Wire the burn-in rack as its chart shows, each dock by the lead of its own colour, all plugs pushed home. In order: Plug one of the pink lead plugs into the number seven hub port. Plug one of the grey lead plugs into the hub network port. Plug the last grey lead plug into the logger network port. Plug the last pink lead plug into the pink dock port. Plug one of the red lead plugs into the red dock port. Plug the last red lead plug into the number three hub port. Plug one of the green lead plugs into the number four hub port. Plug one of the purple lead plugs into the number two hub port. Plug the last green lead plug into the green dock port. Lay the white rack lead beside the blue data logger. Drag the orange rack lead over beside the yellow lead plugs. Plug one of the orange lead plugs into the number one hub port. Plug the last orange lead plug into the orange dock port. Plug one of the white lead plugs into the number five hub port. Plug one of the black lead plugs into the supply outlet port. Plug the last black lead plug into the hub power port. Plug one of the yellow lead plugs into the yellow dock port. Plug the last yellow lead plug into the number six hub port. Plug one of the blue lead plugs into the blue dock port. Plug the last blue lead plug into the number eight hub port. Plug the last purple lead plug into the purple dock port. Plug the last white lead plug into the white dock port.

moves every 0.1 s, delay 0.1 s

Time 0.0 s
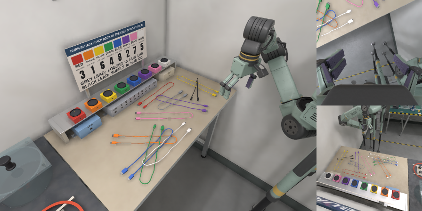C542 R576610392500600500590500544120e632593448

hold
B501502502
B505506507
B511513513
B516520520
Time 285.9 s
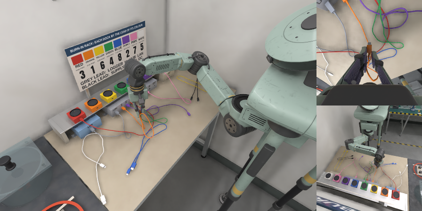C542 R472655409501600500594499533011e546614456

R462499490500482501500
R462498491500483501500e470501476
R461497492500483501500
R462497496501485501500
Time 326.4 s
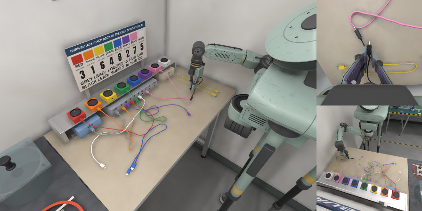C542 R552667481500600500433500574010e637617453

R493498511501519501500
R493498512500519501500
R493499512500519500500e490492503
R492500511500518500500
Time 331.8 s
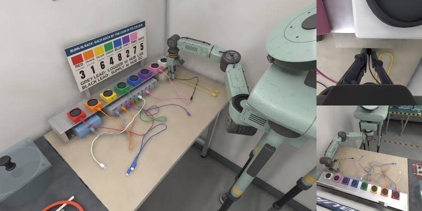C542 R523672521501600500564500577010e595618468

R495502504
R496502504
R495502504
hold
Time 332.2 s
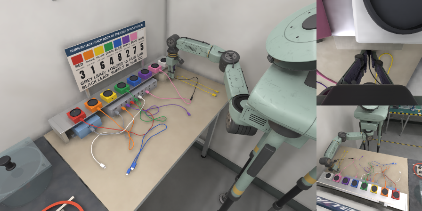C542 R522672521501600499564500577010e594619468

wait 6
R496502503
R498502501
R500502499
R502502498
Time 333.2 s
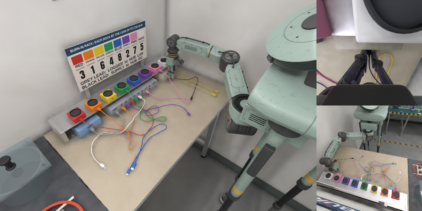C542 R522672521501600500564499577010e594619468

hold
hold
hold
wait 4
R502502498499500499514
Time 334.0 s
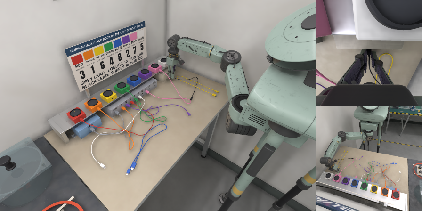C542 R522672521500600501564500576010e596618468

R502502498499500499512
hold
hold
hold
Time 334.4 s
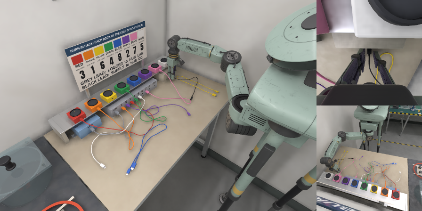C542 R523673521500600500565500576022e596619468

hold
R501489499e499492497
R502480497500498500500
R507476491500493500500
R513480486500487500500
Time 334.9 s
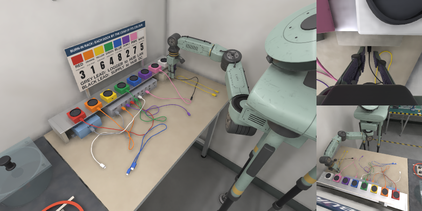C542 R523669520500600500564500577022e596616467

R515487485500483500500
R514493485499482500500e520494495
R512497485499482500500
R512499484500482500500
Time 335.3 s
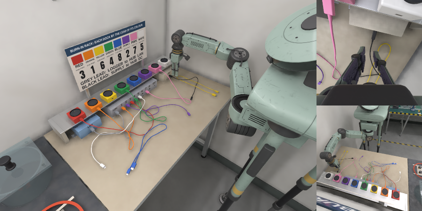C542 R529663514500600500545500589022e604613465

R513501485500481500500
R513501485499481500503
R513500485499482500500e517500495
R513500484499482500497
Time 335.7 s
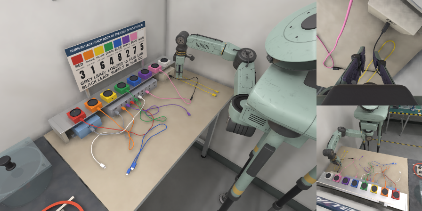C542 R533663508500600501522499597022e612613463

R513500483500482500500
R512500483500482500500
R511501484499481499500e515501495
R510501485499482499500
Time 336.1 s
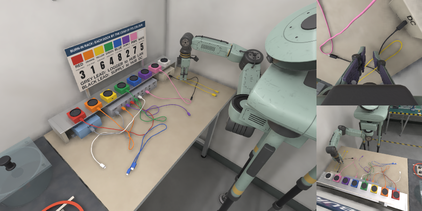C542 R539663501500600501496499600020e620614461

R510502483499482500500
R509502482500482500500
R507502482500481500500
R506502482499482500500e510503496
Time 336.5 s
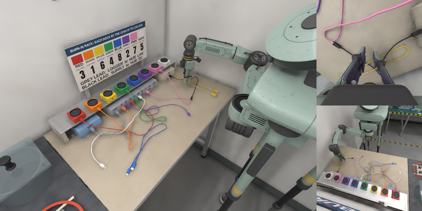C542 R543663493500600501466499594020e626616459

R506502482499482500500
R506502482500482500500
R506503482500482500500
R506504483499482499500
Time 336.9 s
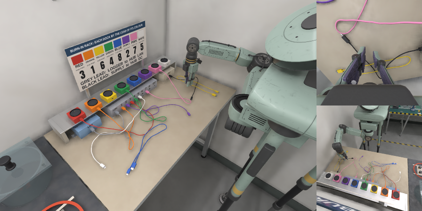C542 R546664486499600501442499582020e631618457

R505504483499481499500e508505497
R505505483500481500500
R506505483500482500500
R506505483499482500500
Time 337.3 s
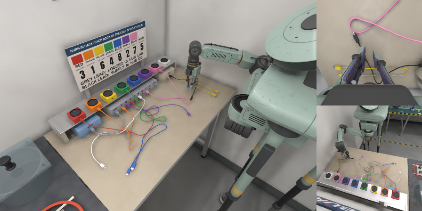C542 R548666478500600501422500563020e634620456

R505506483499482500500
R505508483500483500500e507507498
R504510486500486500500
R502511491500490500500
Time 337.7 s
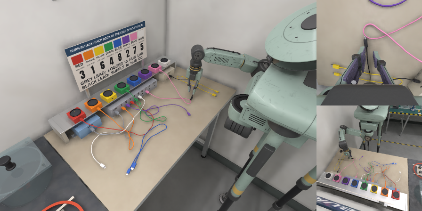C542 R550668471500600500409500540020e638625455

R500509496
R500503499
hold
hold
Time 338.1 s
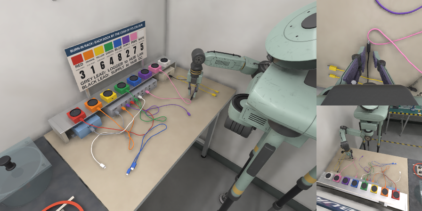C542 R551672468500600500405499532020e639627455

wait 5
R501502500
R501504501
R501507501
R501508501500501500500
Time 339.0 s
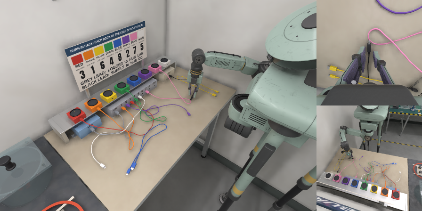C542 R551672469500600500405500532020e639627455

R501509501
R500509500
R500508500
R500505500
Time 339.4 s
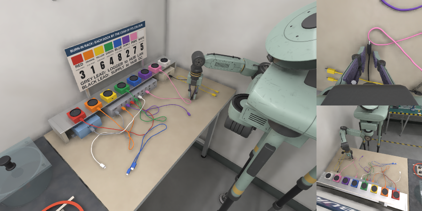C542 R551676469500600500406500533020e639630455

hold
R500501500
hold
hold
hold
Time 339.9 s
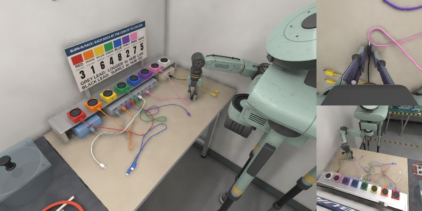C542 R551678469500600500406500533020e640630455

hold
hold
hold
hold
R500500500500500500480
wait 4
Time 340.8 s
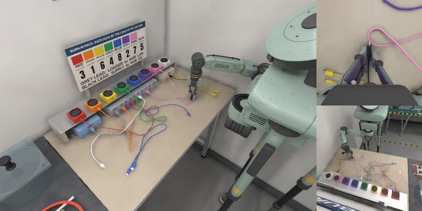C542 R551678469500600500406500533011e640630455

hold
hold
hold
hold
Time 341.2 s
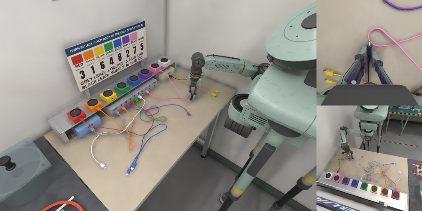C542 R551678469500600500406500533010e640630455

hold
R500491501500502500500e499491498
R500483502500504500500
R497479501500509500500
